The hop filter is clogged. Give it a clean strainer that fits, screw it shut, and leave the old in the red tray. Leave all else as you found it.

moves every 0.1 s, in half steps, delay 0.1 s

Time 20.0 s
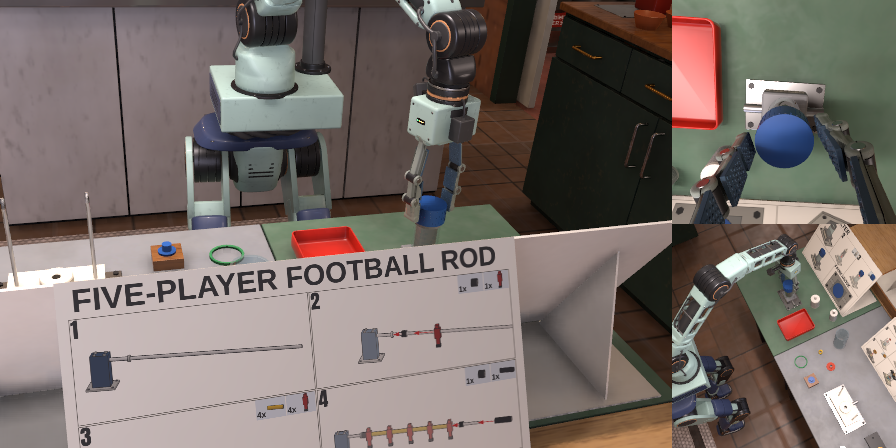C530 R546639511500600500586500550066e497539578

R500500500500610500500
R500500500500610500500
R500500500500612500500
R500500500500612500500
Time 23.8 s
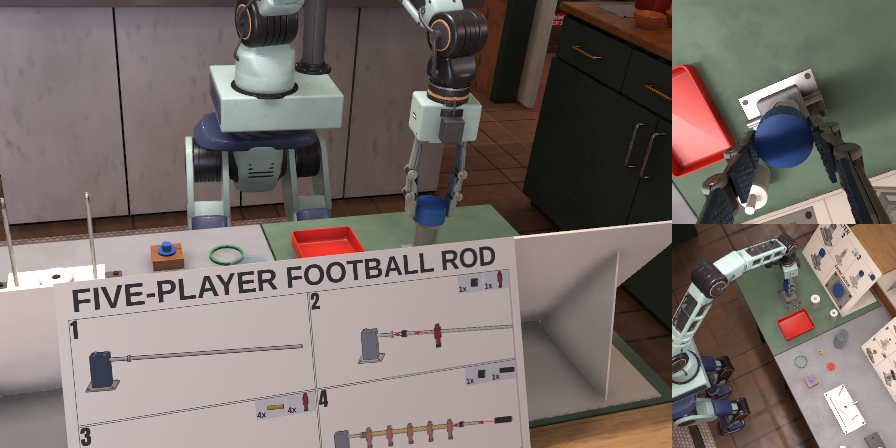C530 R546639511500600500596500526052e499539579

R500496500500388500500
R500496500500390500500
R500496500500390500500
R500496500500388500500
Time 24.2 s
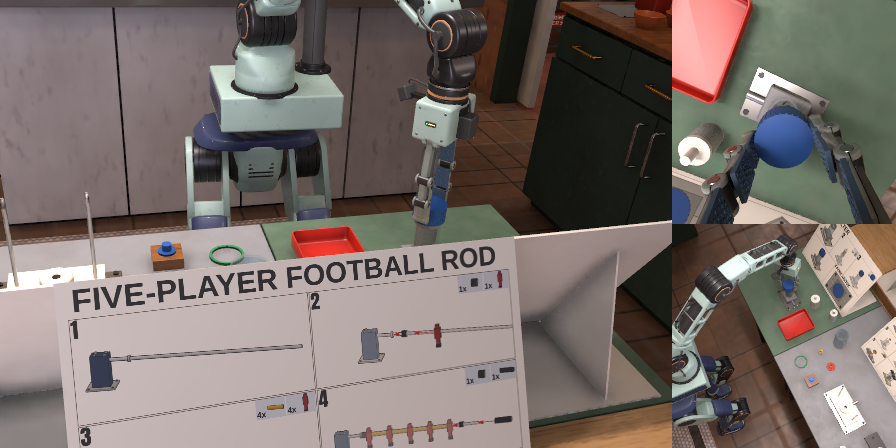C530 R546639511500600500545500589052e494539576

R500496500500390500500
R500496500500388500500
R500496500498390500500
R500496500498390500500
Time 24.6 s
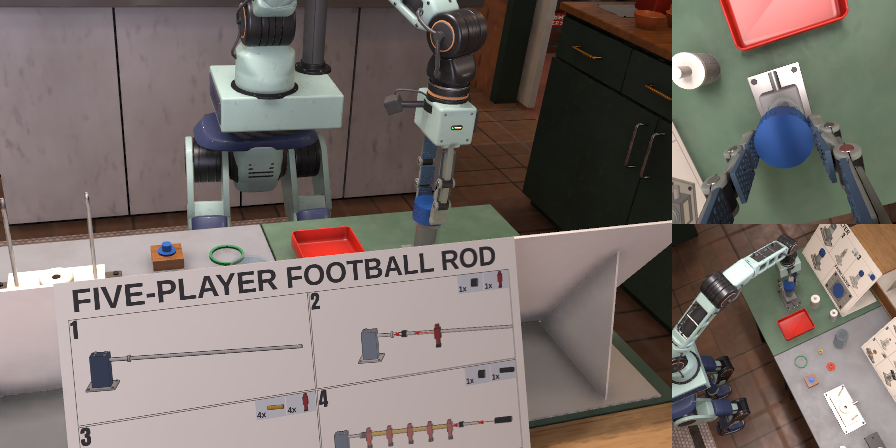C530 R546639511500600500463500593052e490541573

R500494498500390500500
R500494498500390500500
R500494498498390500500
R500494498498388498500
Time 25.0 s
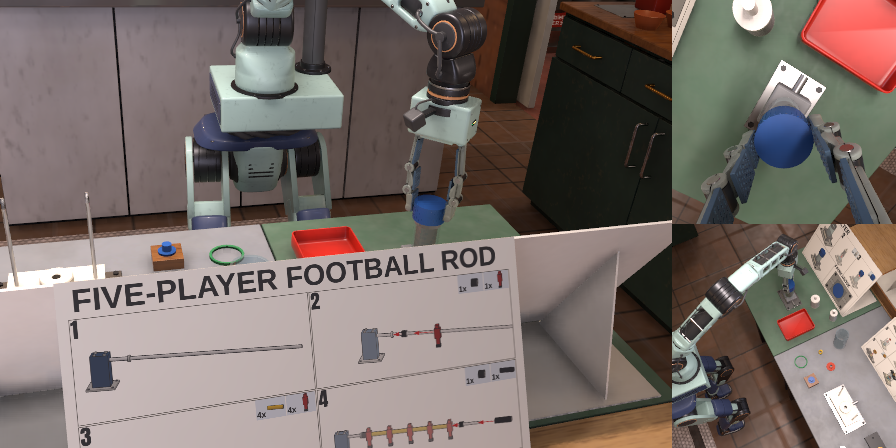C530 R545639511499600500407499536052e485543569

R500494498500390500500
R500494498500404500500
R500494498498424498500
R500500500498456500500
